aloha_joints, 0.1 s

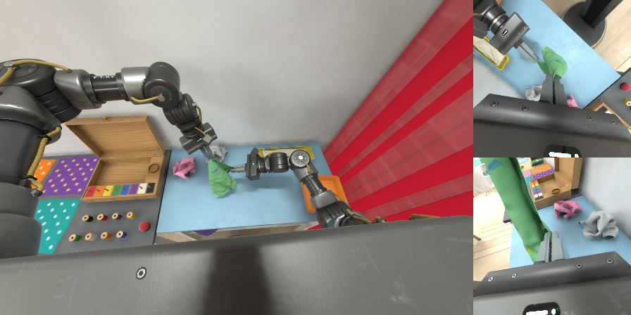R joints 16 14 -18 87 -70 -13 15, 472 -23 193, 17 89 -43, 98 -18 1, 2. L joints 91 21 -97 106 -69 9 22, 454 67 341, -15 -26 -95, -45 88 -17, 2. Torso joints 916. Base. Head -5 57. Camera 120 -6 838, 54 -5 -84, -9 -100 0
[1.583, 0.364, -1.689, 1.848, -1.210, 0.154, 0.382, 0.02, 0.282, 0.237, -0.306, 1.524, -1.214, -0.225, 0.265, 0.02, 0.916, 0.000, 0.000, 0.000, -0.086, 0.995]

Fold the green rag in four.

[1.566, 0.365, -1.676, 1.844, -1.216, 0.162, 0.502, 0.00, 0.312, 0.319, -0.367, 1.603, -1.227, -0.219, 0.375, 0.00, 0.916, 0.000, 0.000, 0.001, -0.083, 0.996]
